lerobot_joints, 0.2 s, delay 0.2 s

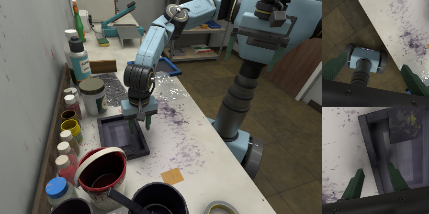R joints 86 22 -116 37 -69 71 -37, 611 -301 32, 0 1 -100, 76 -66 0, 48. L joints 107 5 -88 82 106 -96 78, 420 -42 290, 0 0 -100, 0 -100 0, 110. Torso joints 212. Camera 978 -60 496, -70 -32 -63, -46 88 7
{"right_j1.pos": 86.3, "right_j2.pos": 22.3, "right_j3.pos": -115.7, "right_j4.pos": 37.4, "right_j5.pos": -69.5, "right_j6.pos": 70.9, "right_j7.pos": -36.7, "right_grip.pos": 43, "left_j1.pos": 107.1, "left_j2.pos": 5.4, "left_j3.pos": -87.5, "left_j4.pos": 81.8, "left_j5.pos": 106.4, "left_j6.pos": -96.3, "left_j7.pos": 77.8, "left_grip.pos": 100, "t1.pos": 211.8}

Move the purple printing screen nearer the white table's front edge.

{"right_j1.pos": 84.0, "right_j2.pos": 20.8, "right_j3.pos": -115.4, "right_j4.pos": 34.1, "right_j5.pos": -69.4, "right_j6.pos": 69.9, "right_j7.pos": -38.1, "right_grip.pos": 43, "left_j1.pos": 107.1, "left_j2.pos": 5.5, "left_j3.pos": -87.5, "left_j4.pos": 81.8, "left_j5.pos": 106.4, "left_j6.pos": -96.3, "left_j7.pos": 77.8, "left_grip.pos": 100, "t1.pos": 211.9}
